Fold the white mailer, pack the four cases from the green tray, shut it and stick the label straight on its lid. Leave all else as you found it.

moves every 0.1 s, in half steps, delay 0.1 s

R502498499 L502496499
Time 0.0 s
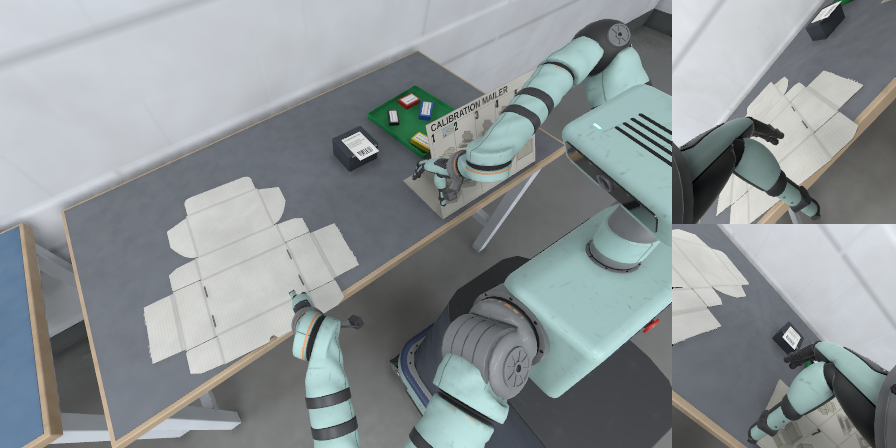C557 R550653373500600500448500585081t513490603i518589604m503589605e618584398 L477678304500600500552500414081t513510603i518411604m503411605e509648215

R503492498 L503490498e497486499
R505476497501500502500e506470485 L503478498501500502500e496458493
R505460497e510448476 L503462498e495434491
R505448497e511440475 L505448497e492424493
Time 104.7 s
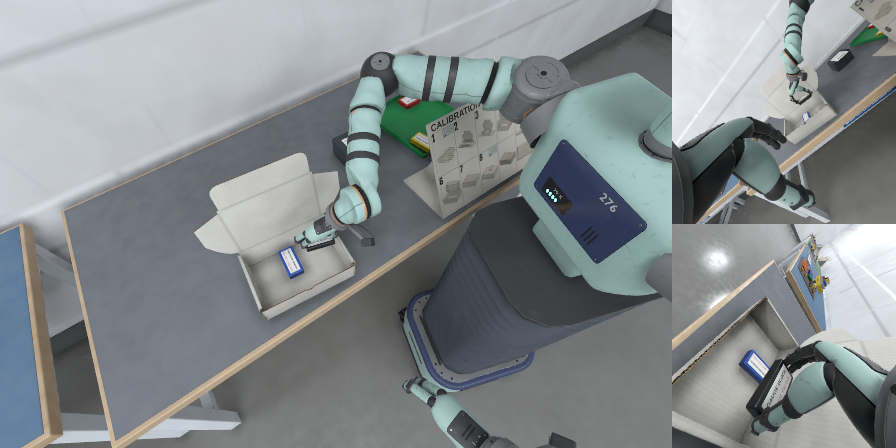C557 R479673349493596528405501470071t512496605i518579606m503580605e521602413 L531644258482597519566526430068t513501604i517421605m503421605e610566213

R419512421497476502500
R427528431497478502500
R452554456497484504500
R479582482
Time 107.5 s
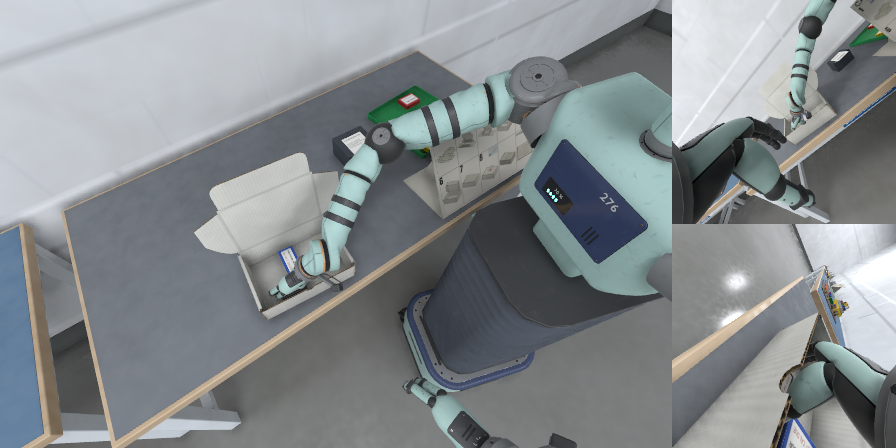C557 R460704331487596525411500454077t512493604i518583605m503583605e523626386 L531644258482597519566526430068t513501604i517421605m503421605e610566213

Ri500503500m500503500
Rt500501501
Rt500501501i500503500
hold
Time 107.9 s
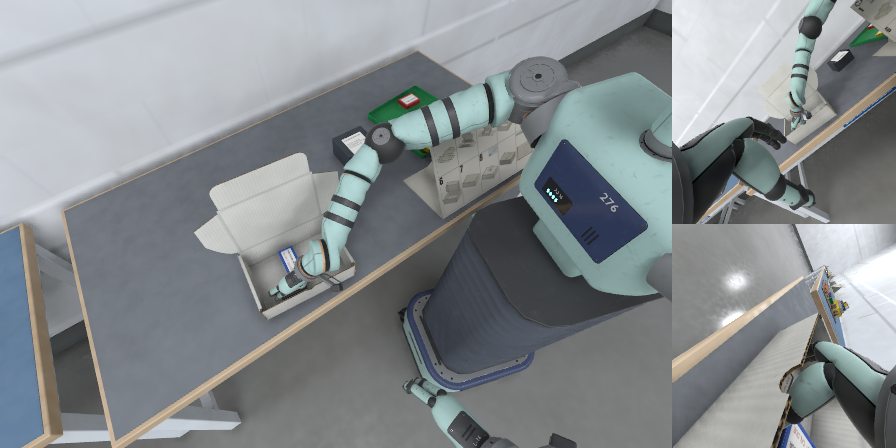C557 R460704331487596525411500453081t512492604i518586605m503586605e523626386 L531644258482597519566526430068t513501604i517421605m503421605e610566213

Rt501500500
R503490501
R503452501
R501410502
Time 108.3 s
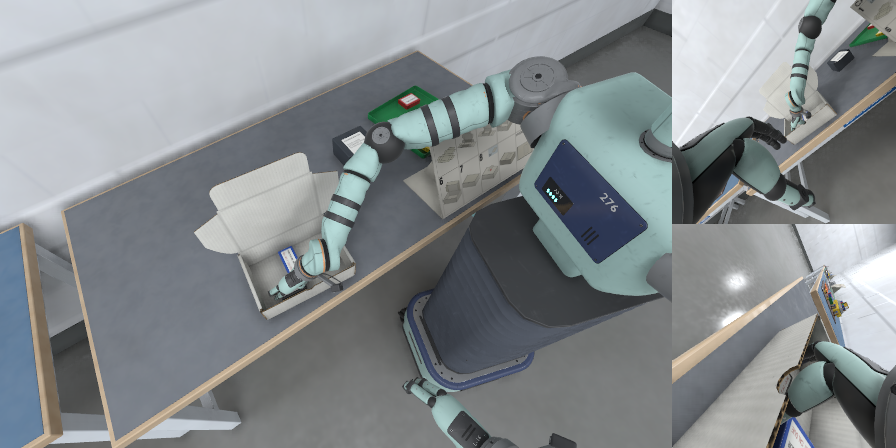C557 R460703331487596525412500453081t513492604i518587605m503587605e522626386 L531644258482597519566526430068t513501604i517421605m503421605e610566213

R504392503
R509394509t499503500i500498500m500497500e485434531
R533412525t500507500i500492500m500492500e492436551
R560434546500498500500i500491500m500495500
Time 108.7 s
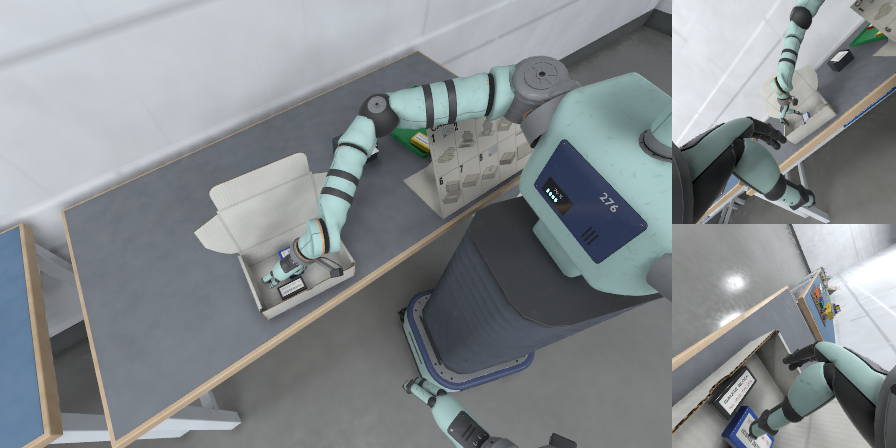C557 R462681332486596525412500453079t513494604i518585606m503585605e519613394 L531644258482597519566526430068t513501604i517421605m503421605e610566213

R581462563t500506500m500495500
R593486572501498497500t500504500m500496500
R597496574501498497500t500505501m500498500
R597498574501498497500t500501500m500498500e525482578
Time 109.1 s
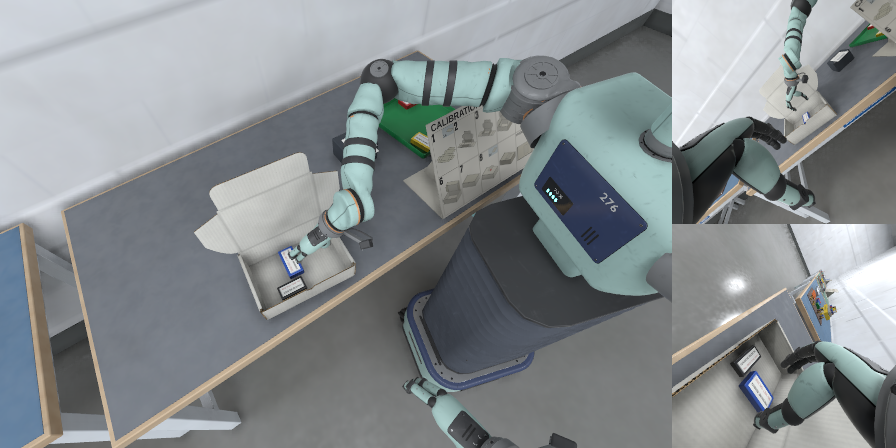C557 R480675345485596524412499452064t513501604i518577605m503579605e521605412 L531644258482597519566526430068t513501604i517421605m503421605e610566212

R597498574
R597498574501498497500t500499500
R592498582m500499500
R582498589501498497500
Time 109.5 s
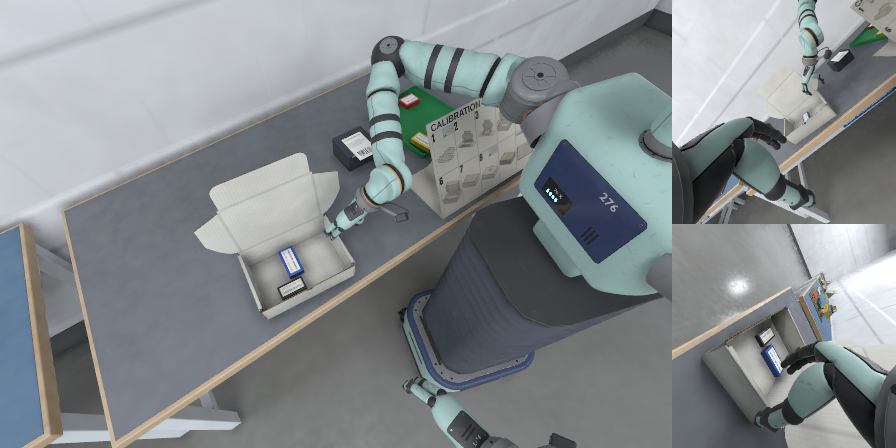C557 R500674361485596524413499450063t513502604i518577605m503578605e528602429 L531644258482597519566526430068t513501604i517421605m503421605e610566213

R563496600
R545494610502498499500
R523492615502496499500
R505490619501496497500
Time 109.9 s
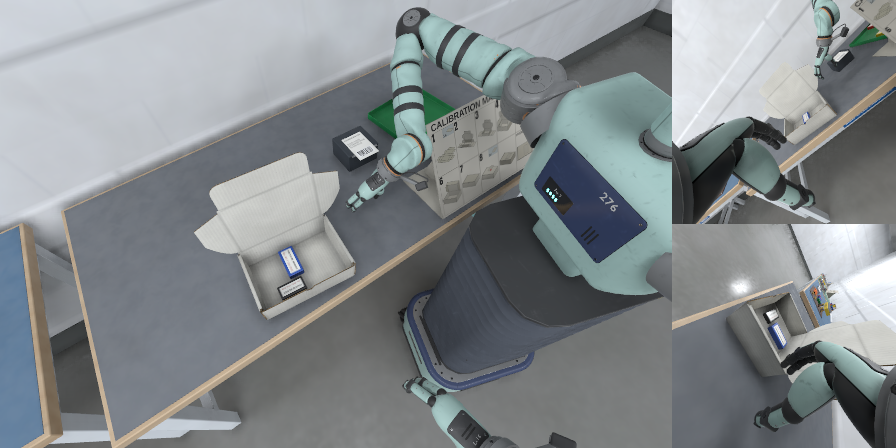C557 R512674383485596524414499448063t513501605i518577605m503577605e543597449 L531644258482597519566526430068t513501604i517421605m503421605e609566213

R494490620501496497500
R488490619500496500500
R488488617500496500500
R488488617500496500500
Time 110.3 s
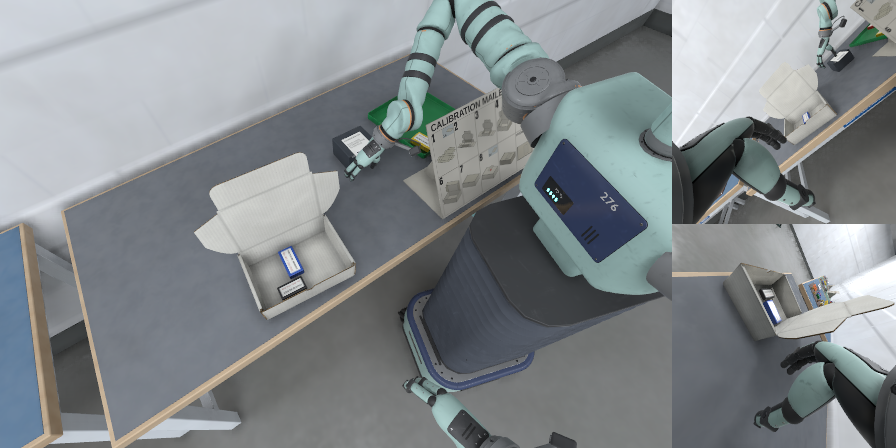C557 R511672410485596523416500445063t513501605i518577605m503577605e566585461 L531644258482597519566526430068t513501604i517421605m503421605e609566213

R488488617500496500500
R488490610500496500500
R491492578500496500500
R495494544
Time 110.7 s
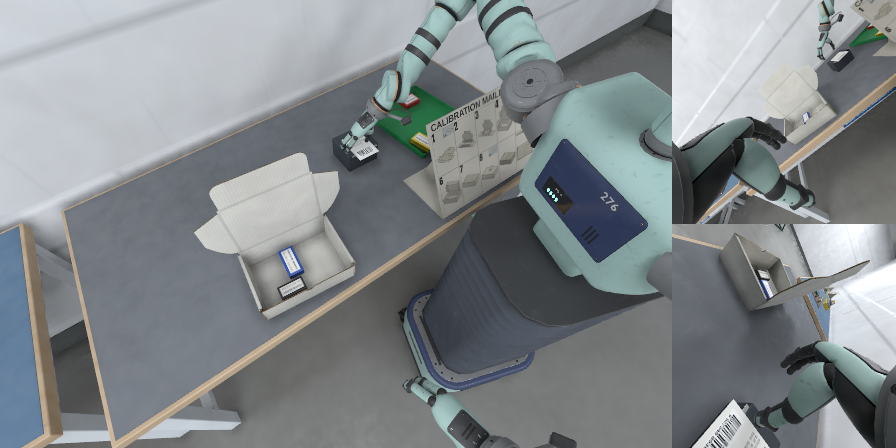C557 R508670435484596522418500442063t513501605i518577605m503577605e580576462 L531644258482597519566526430068t513501604i517421605m503421605e609566213

R497494527e505500502
R498494524
R499494526500498500500
R501496527
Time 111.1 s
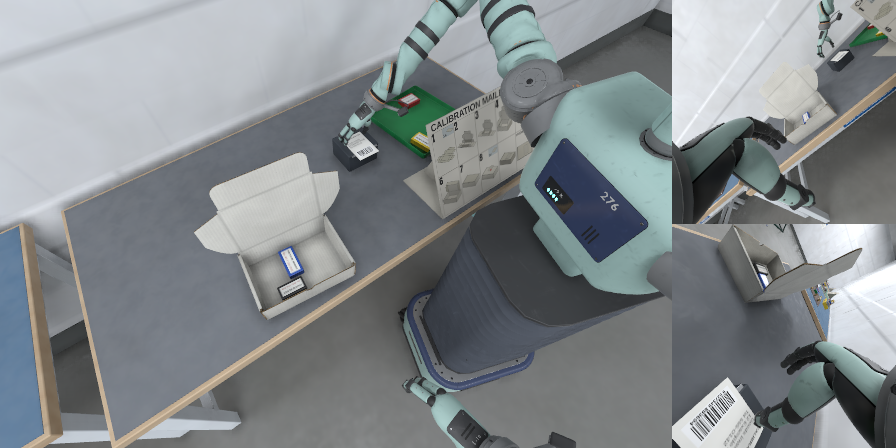C557 R507670441484596522419500442063t513501605i518577605m503577605e581576463 L531644258482597519566526430068t513501604i517421605m503421605e609566213

R499494528
R498494529
R497494531e474472478
R496494534e466468471
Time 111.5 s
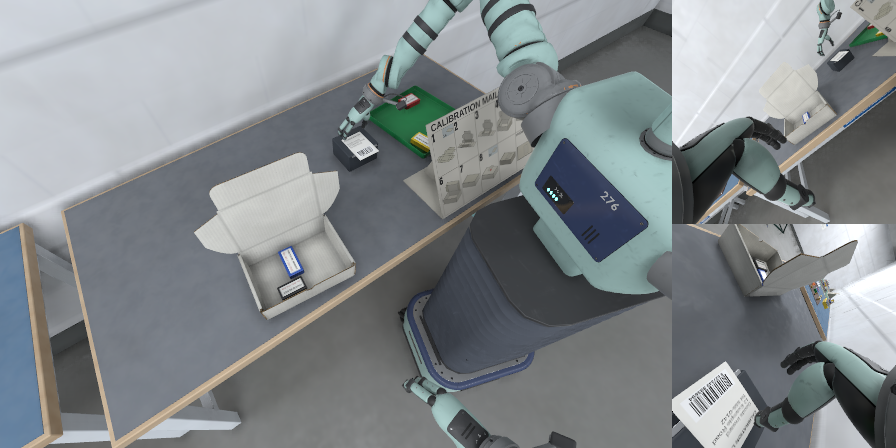C557 R506669447484596522419500441063t513501605i518577605m503577605e580573461 L531644258482597518566525430068t513501604i517421605m503421605e609566213

R499496535500498500500e468478476
R498494538500498500500e478488485
R499494539500498500500e486496492
R499496539500498500500
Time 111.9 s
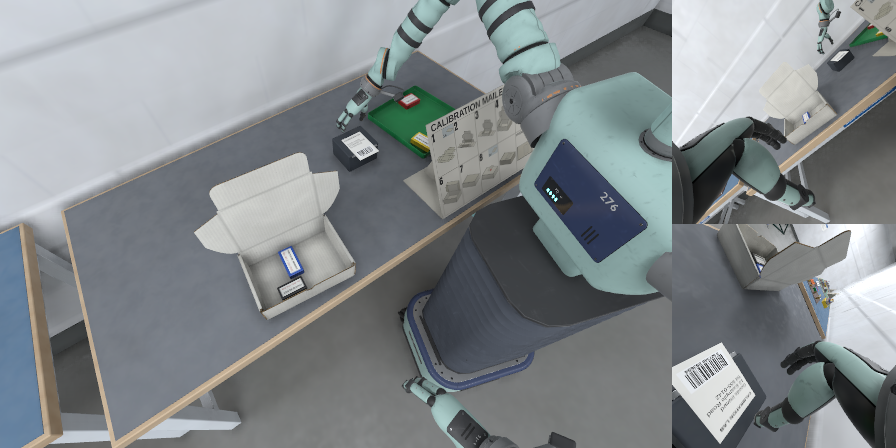C557 R505668455483596522420500440063t513501605i518577605m503577605e574568456 L531644258482597518566526430068t513501604i517421605m503421605e609566213

R506496556500496500500
R520498585500496500500
R548506586502494499500
R582516557502494499500
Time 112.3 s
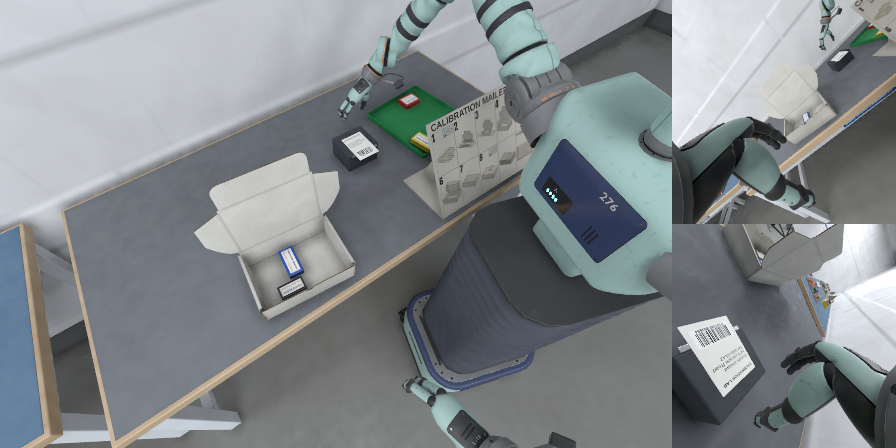C557 R508669470483596521422500438063t513502605i518577605m503577605e572569456 L531644258482597519566526430068t513501604i517421605m503421605e609566213

R606524526500494500500
R616526502500494500500
R617526487500494500500e505492497
R617528483
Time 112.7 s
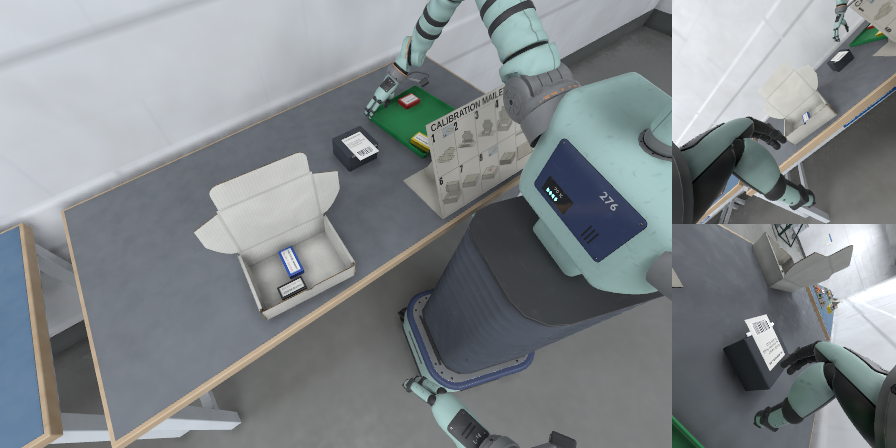C557 R530674474482596520425499434063t513502605i518577605m503577605e575568456 L531644258482597518566526430068t513501604i517421605m503421605e609566213

R617528485501496497500
R617528485499494498500
R617530485499494498500
R617530485499494498500
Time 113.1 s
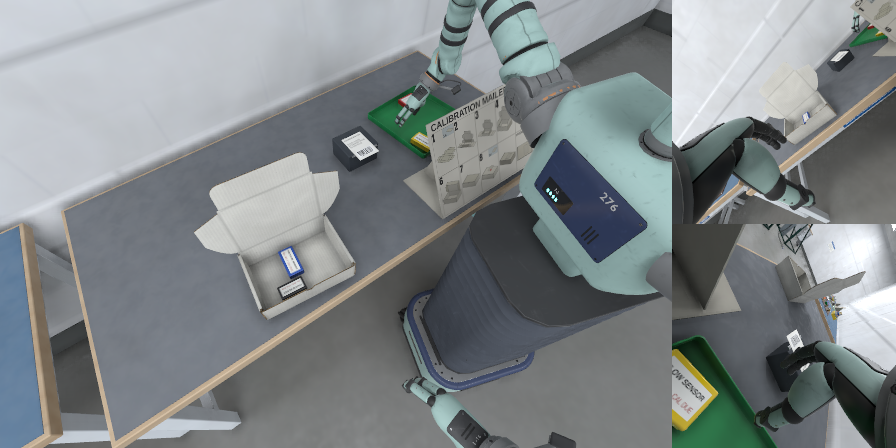C557 R556681471481596520427500431063t513502605i518577605m503577605e576569457 L531644258482597519566526430068t513501604i517421605m503421605e609566213

R590520489
R543508494
hold
hold
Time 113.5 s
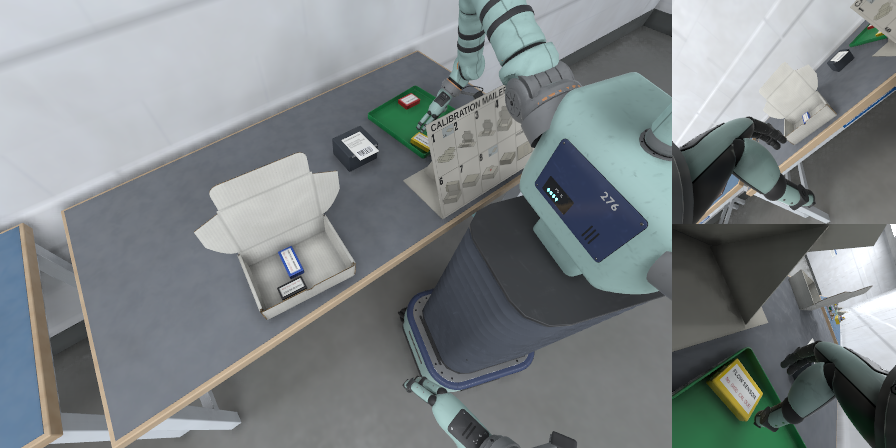C557 R570685469481596519429500430063t513502605i518577605m503577605e577574461 L531644258482597518566526430068t513501604i517421605m503421605e609566213

hold
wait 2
R503496498
hold
hold
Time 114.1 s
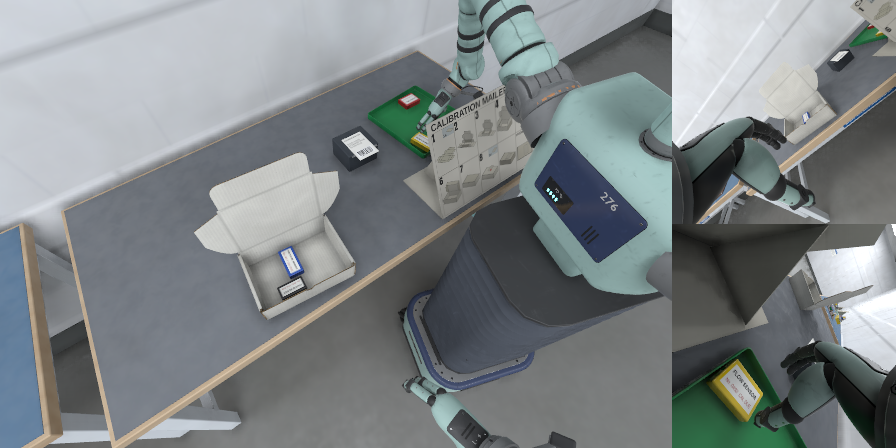C557 R570685469481596519429500430063t513502605i518577605m503577605e577574461 L531644258482597518566525430068t513501604i517421605m503421605e609566213

hold
R504534500
R507570501
R505576502
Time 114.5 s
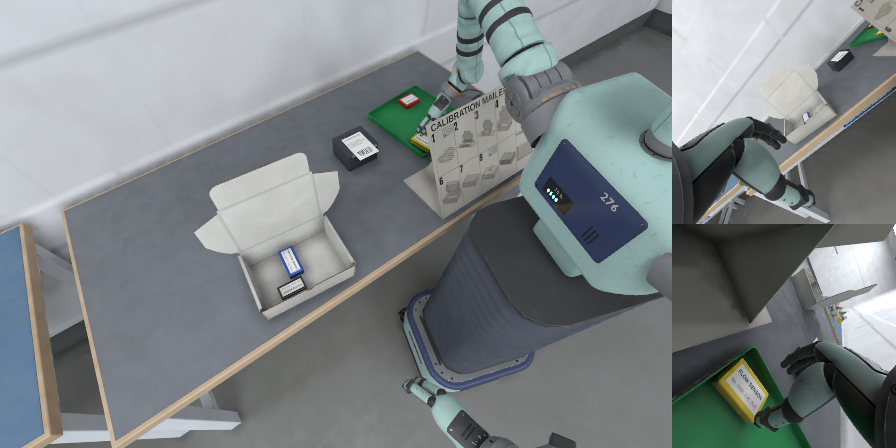C557 R571690469481596519429500430063t513502605i518577605m503577605e578577462 L531644258482597519566526430068t513501604i517421605m503421605e609566213

R504564500t500502500i500497500m500497500
R502544499t500504500i500495500m500495500
R502524499i500495500m500495500
Rt500504500i500495500m500495500
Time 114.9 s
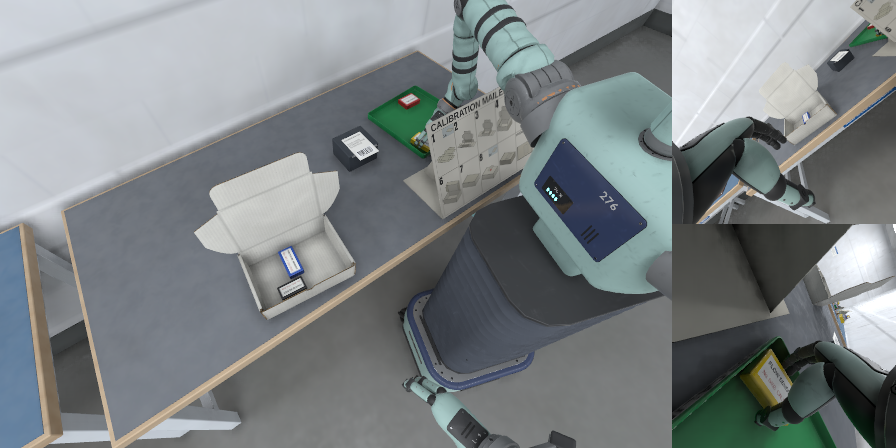C557 R571703469481596518429500430057t513504605i518574605m503574605e580590467 L531644259482597518566525430068t513501604i517421605m503421605e609566213

R503498498t500504500i500495500m500495500
Rt500504500i500495500m500495500
Rt500504500i500495500m500495500
Rt500504500i500495500m500495500
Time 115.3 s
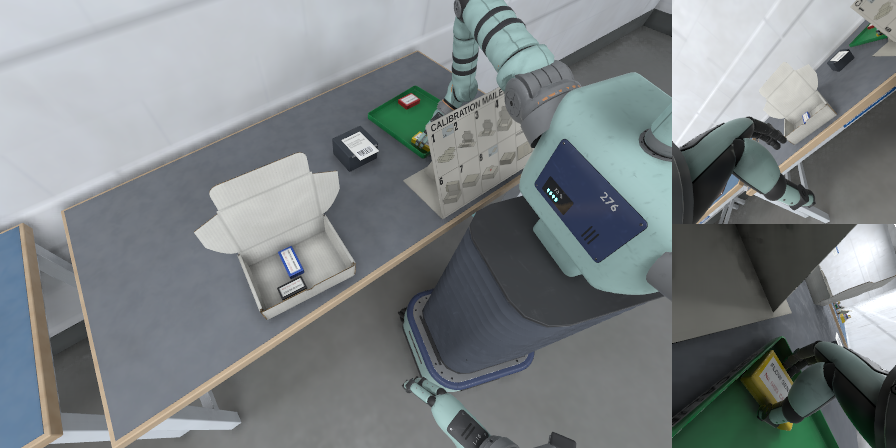C557 R571704469481596519429500430048t513507605i518568605m503569605e580591467 L531644258482597518566526430068t513501604i517421605m503421605e609566213

Rt500503500i500498500m500499500
Rt500511499i500494499m500497499
Rt501519498i499490499m500495499
Rt501520497i499489498m500494498
Rt501521497i499487498m500492498
R502486499i500486498
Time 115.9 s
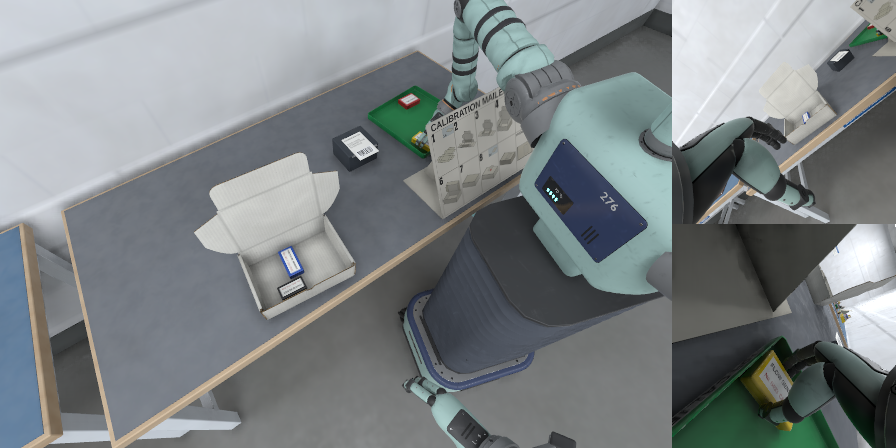C557 R571704469481596519429500430045t513509605i517567605m503567605e580591467 L531644258482597518566525430068t513501604i517421605m503421605e609566213

R502470499
R502450499
R502432499
R502424499
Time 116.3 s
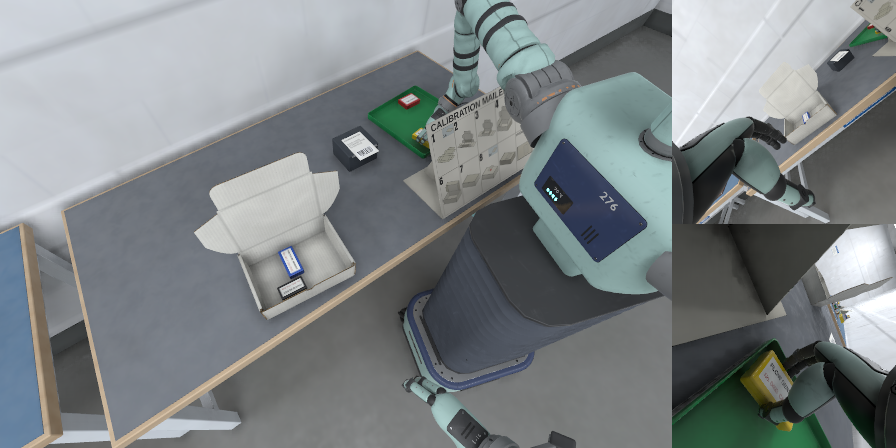C557 R571698469482596519429500430045t513509605i518566605m503567605e579586465 L531644258482597518566525430068t513501604i517421605m503421605e609566213

R502428499
R502454499
hold
hold
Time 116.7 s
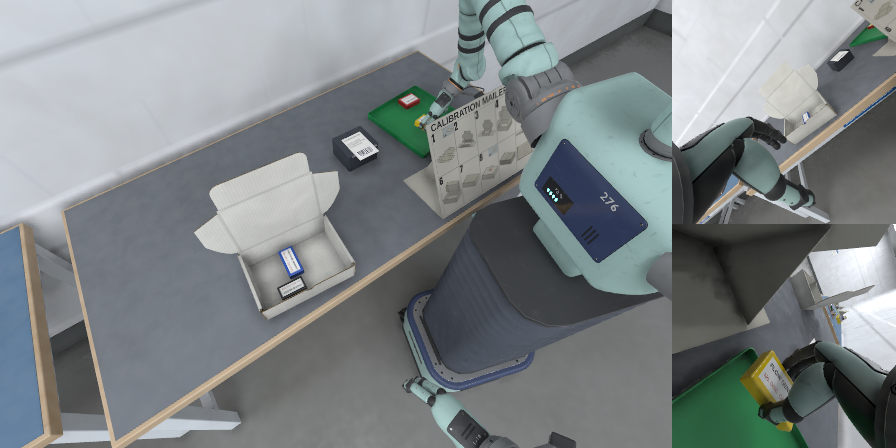C557 R571685469482596519429500430045t513509605i518566605m503567605e577574461 L531644258482597518566526430068t513501604i517421605m503421605e609566213

hold
hold
hold
Re514496504
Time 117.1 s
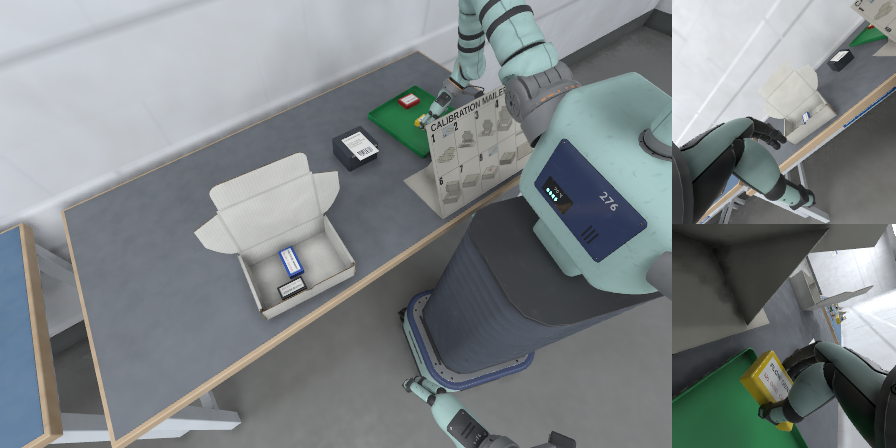C557 R571685469481596519429500430045t513509605i518566605m503567605e577574461 L531644258482597518566525430068t513501604i517421605m503421605e609566213

hold
Re520494503
hold
Re519494501
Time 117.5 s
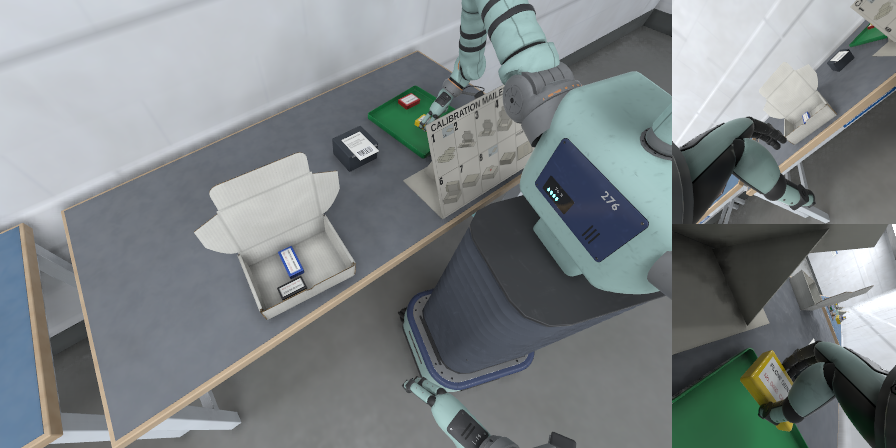C557 R571685469481596519429500430045t513509605i518566605m503567605e580573461 L531644258482597518566525430068t513501604i517421605m503421605e609566213

Re524494502
R487492501
R444478506500504500500e518478492
R403466511500506500500
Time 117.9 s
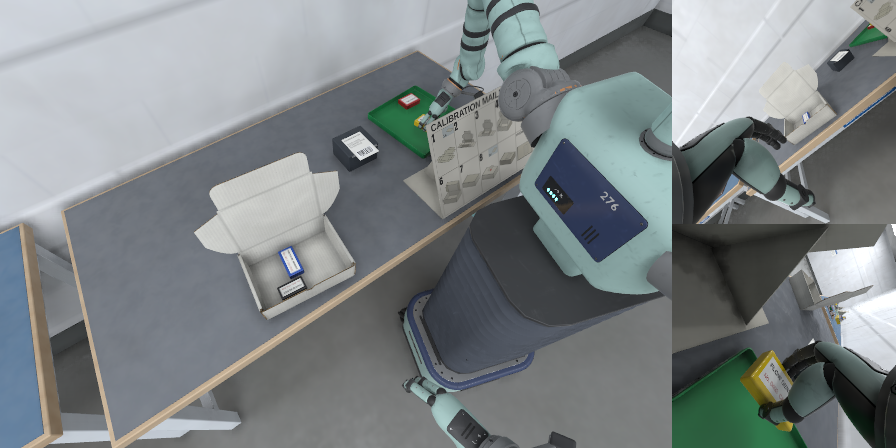C557 R570685469481596519429500430045t513509605i518566605m503567605e584572461 L531644258482597518566526430068t513501604i517421605m503421605e609566213

R385462512500506500500
R384462510500506500500
R384462510501506502500
R385462512501506502500
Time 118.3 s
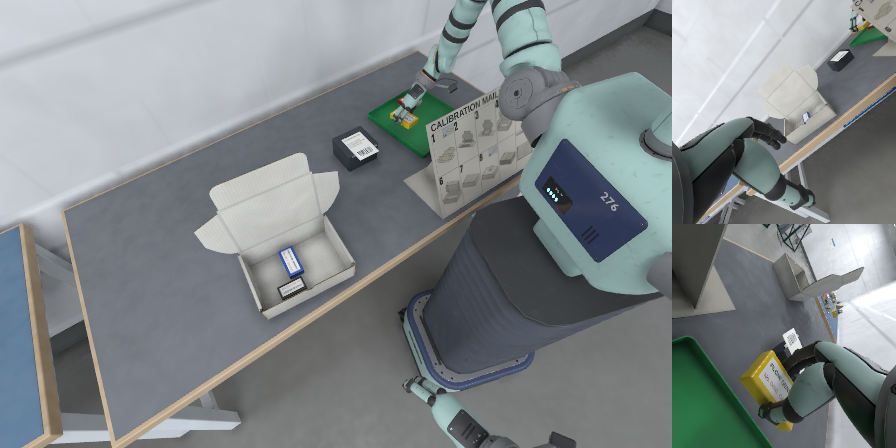C557 R546678472483597520426501433045t513509605i518566605m503567605e585568459 L531644258482597518566525430068t513501604i517421605m503421605e609566213

R385462512501506502500
R387462503499508503500
R390464484499508503500
R403470458501508502500
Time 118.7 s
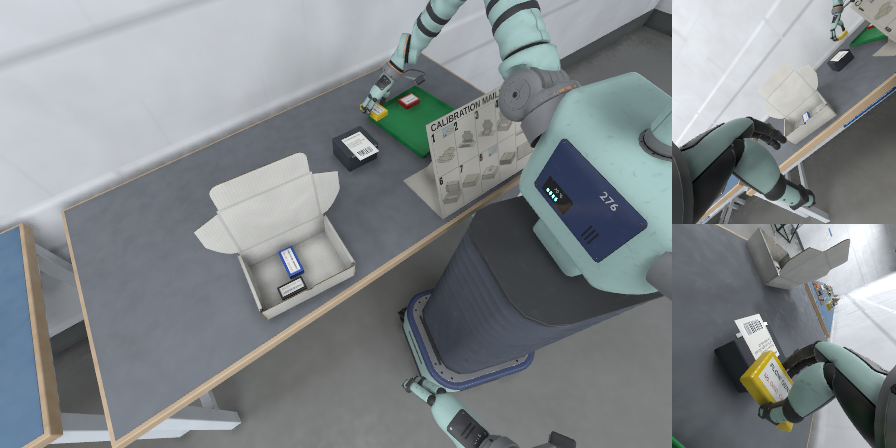C557 R521670474484597521422500437045t513509605i518566605m503567605e581569459 L531644258482597518566525430068t513501604i517421605m503421605e609566213

R437480421501508502500
R471492390499508503500
R498500377498506501500
R514504378500506500500
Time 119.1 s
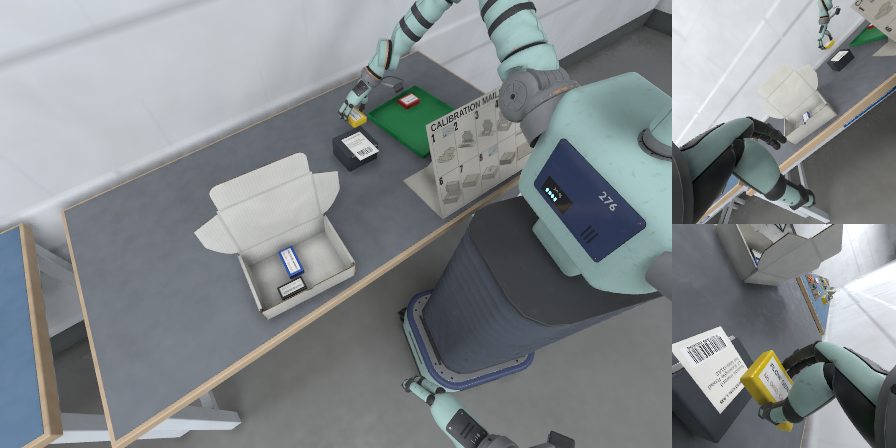C557 R505667459485596522418500442045t513509605i518566605m503567605e578569458 L531644258483597518566525430068t513501604i517421605m503421605e609566213

R518506377
R518508377500504500500
R518508380498504501500
R518506380498504501500
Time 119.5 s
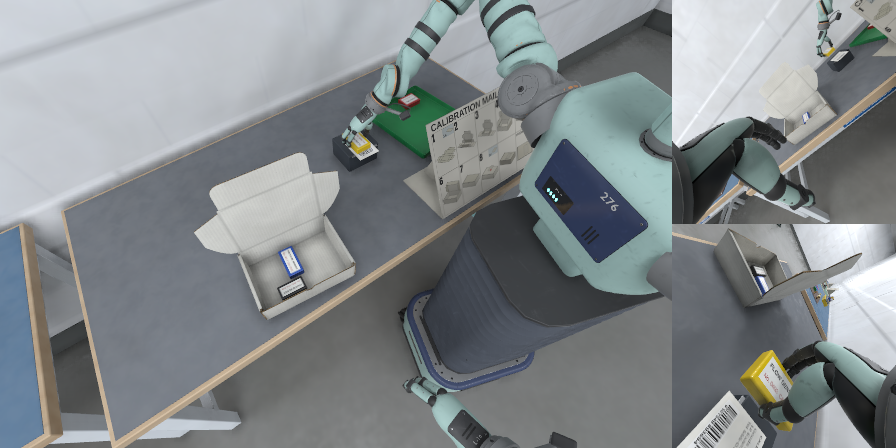C557 R508669432486596523416501446045t513509605i518566605m503567605e579574461 L531644258482597518566526430068t513501604i517421605m503421605e609566213

R517506378500504500500
R518508380500506500500
R516506381500506500500
R509506381500504500500e412604469 Le500498500
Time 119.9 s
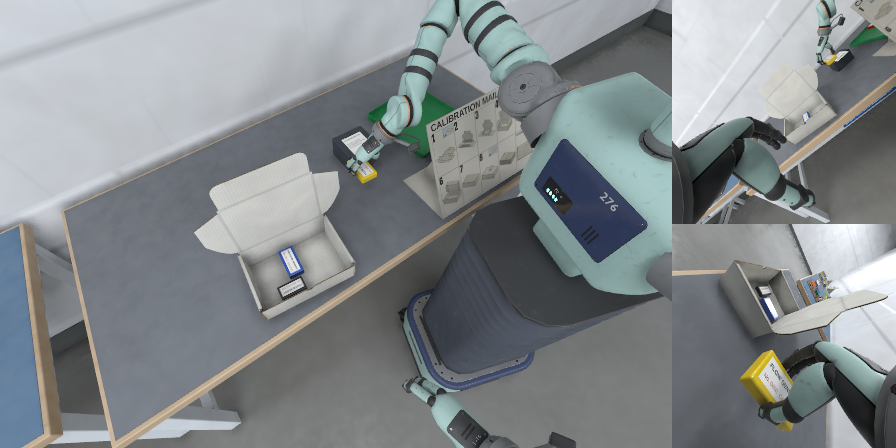C557 R511671405487596523414500449045t513509605i518566605m503567605e567587461 L531644258482597518566525430068t513501604i517421605m503421605e609566213

R495506381501504502500e405610450
R472506389501504502500e406596431
R442504404e418570422
R417504421498502501500e433546425
